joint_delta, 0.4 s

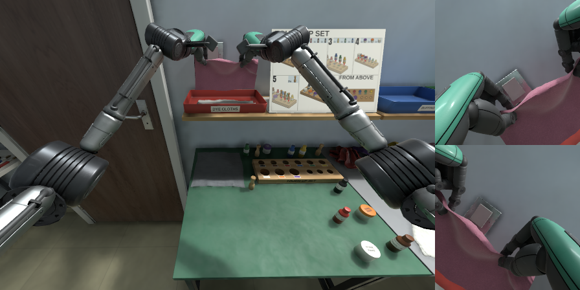R joints 86 23 -44 75 33 -46 25, 759 -88 1228, 70 21 -68, 65 20 73, 0, tips 15 39 126, 17 52 126, 7 45 63, -10 43 56, -22 42 51. L joints 84 14 -38 73 23 -50 25, 758 48 1234, 71 -21 -68, -65 18 -73, 0, tips 16 -39 124, 18 -53 125, 6 -45 63, -10 -43 56, -22 -42 51. Torso joints 230. Base. Head 0 28. Camera 154 0 1296, 81 0 -59, 0 -100 0

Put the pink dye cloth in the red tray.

R534450489369535551437500t502522492i503480491m500500500r500500500l501499501 L537462494370530560452501t501485494i502515494m500500501r500500500l501501501 B500500500
